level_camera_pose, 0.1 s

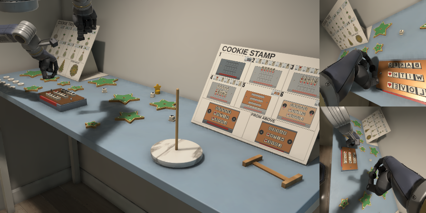R -273 195 1202, 0 100 0, -14 0 99, 11, tips 18 28 107, 18 64 108, 6 45 63, -10 43 56, -22 42 51. L -461 385 1398, 1 100 0, -24 0 -97, 11, tips 19 -28 107, 18 -64 108, 6 -45 62, -10 -43 56, -22 -42 50. Base. Camera 473, 0 34 94, 100 0 0
R432549550500600500486500599011t500500500i500500500m500500500r500500500l500500500 L385596599501600500476500403011t500500500i500500500m500500500r500500500l500500500 B500500500

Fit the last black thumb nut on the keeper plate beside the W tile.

R433549550500600500486500599000t500508497i502490495 L386596599500600500476500403000t501491496i501510495
